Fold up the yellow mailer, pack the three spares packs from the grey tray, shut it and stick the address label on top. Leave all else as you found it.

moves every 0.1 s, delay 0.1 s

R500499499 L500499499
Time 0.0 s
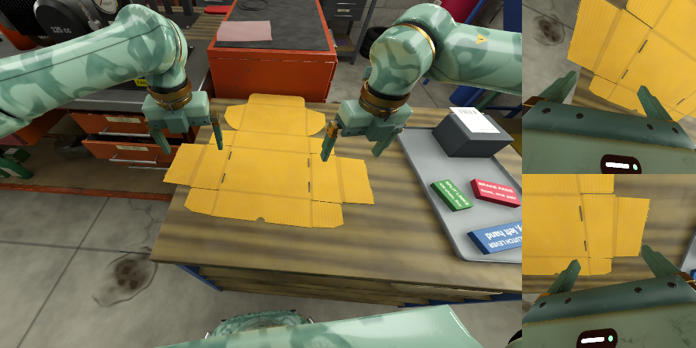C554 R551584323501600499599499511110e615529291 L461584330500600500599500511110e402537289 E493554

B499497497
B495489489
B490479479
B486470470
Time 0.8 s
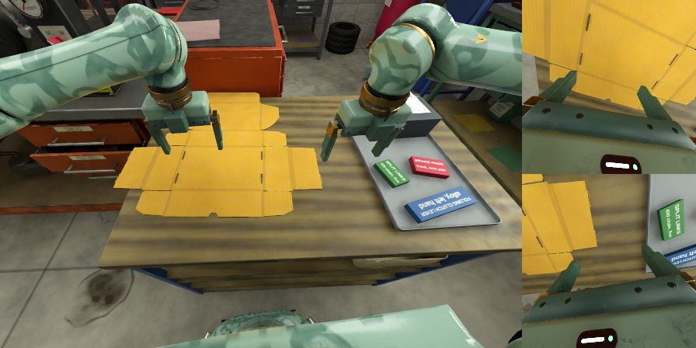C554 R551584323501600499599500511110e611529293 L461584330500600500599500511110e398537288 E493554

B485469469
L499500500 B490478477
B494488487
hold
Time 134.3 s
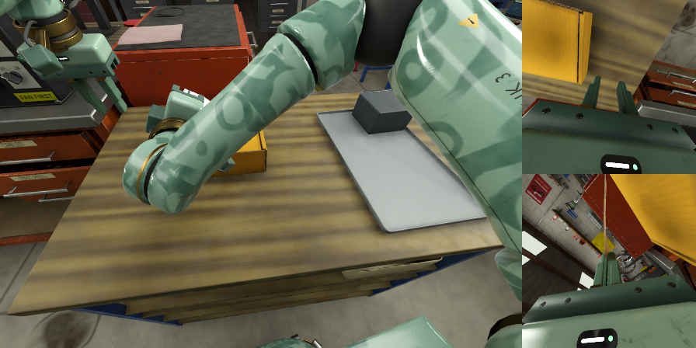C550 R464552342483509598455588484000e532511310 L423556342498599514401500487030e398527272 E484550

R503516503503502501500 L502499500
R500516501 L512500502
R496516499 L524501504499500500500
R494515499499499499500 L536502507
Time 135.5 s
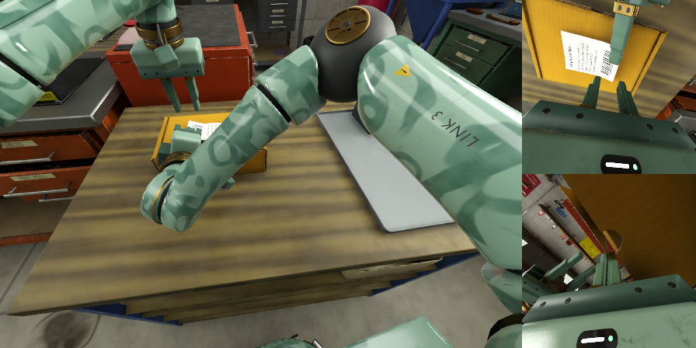C550 R459572343482518597471593477000e525521310 L461561349499600509401500488030e426526284 E484550

L528515497
L523513496
L517509497
L510505498
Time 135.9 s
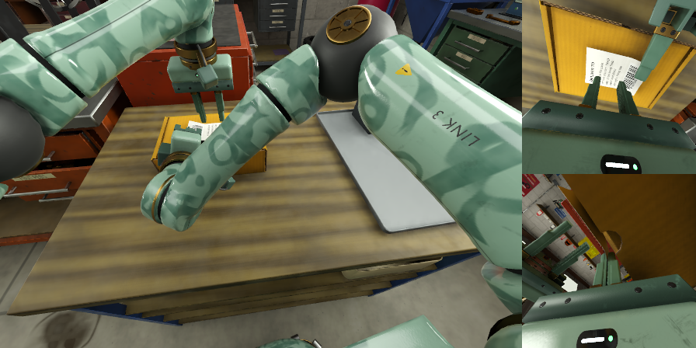C550 R459572343482518597471593477000e525521310 L473567348499600509401500487030e433529286 E484550

hold
hold
hold
hold
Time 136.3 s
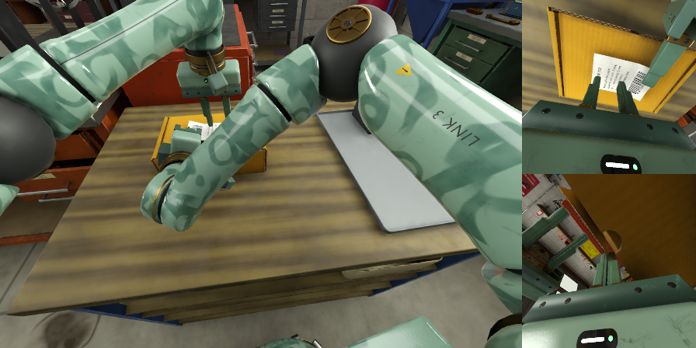C550 R459572343482518597471593477000e525521310 L476569348499600509401500487030e435530286 E484550

L501506499
L502512499
L502513500
L501511500
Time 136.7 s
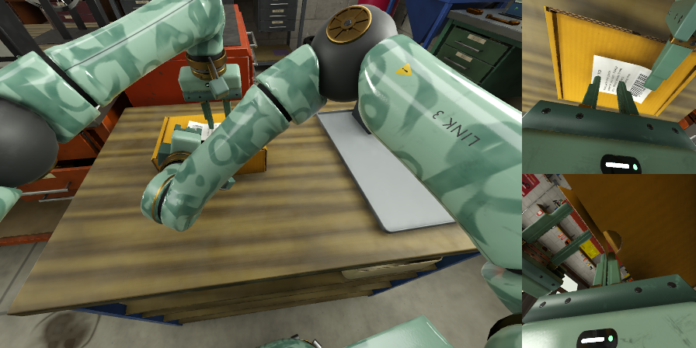C550 R459572343482518597471593477000e525521310 L476571348499600509401500488030e434532286 E484550

L501509499
L501510499
L501510499
hold
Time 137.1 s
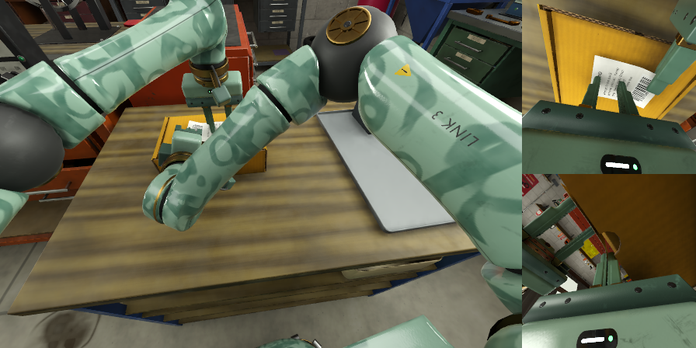C550 R459573343481518596471593477000e526521311 L476574348498600509401499488030e435533287 E484550

hold
hold
R501496499501501500510
R501494499
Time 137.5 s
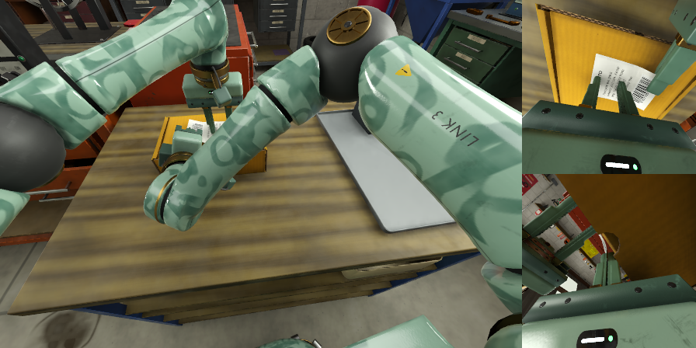C550 R459573343481518596471593476001e526521311 L476574348498600509401499488030e435533287 E484550

R501495499
R500497499
hold
R499499500
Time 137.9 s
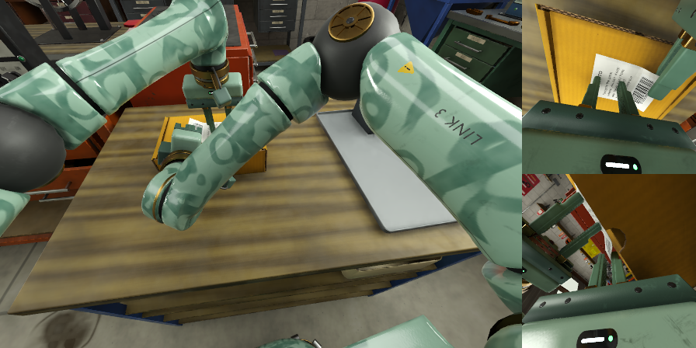C550 R460571343481517597470593477011e526520311 L476574348498600509401499488031e435534287 E484550

R495499498500501499500
R490499497
R487498496500500498500
R487498496
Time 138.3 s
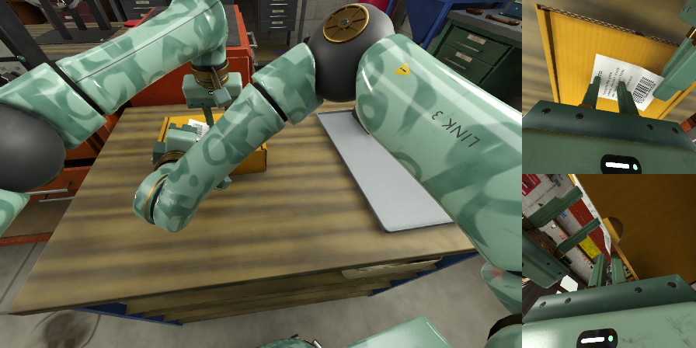C550 R457571342482518597471593478011e524521310 L476574348498600509401499488031e434534287 E484550

R488498497500500499500
R489499497500500499500
R493499498
hold
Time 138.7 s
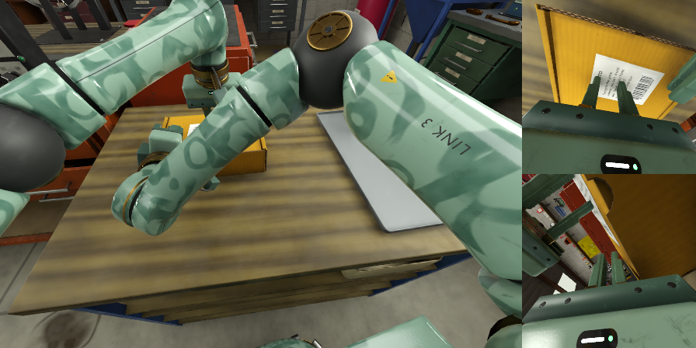C550 R452570340483518597473594478011e519522307 L476574348498600509401499488031e434534287 E484550

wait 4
R500500501
hold
hold
hold
